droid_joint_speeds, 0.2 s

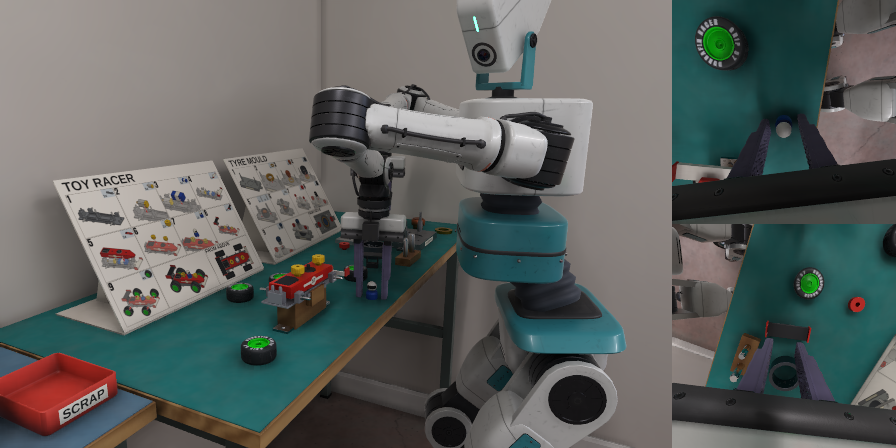R joints 114 46 -104 131 -76 82 -5, 326 -160 116, 0 0 -100, 100 -5 1, 34. L joints 101 22 -111 123 89 -70 5, 315 58 15, 0 0 -100, -100 7 0, 42. Torso joints 301. Base. Camera 230 1056 392, 16 -96 -22, -99 -16 1

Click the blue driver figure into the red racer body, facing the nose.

[0.00, 0.00, 0.00, 0.00, 0.00, 0.00, 0.00, 0.74, 0.00, 0.00, 0.00, 0.00, 0.01, 0.00, 0.00, 0.98, 0.000, 0.000, 0.000, 0.00]
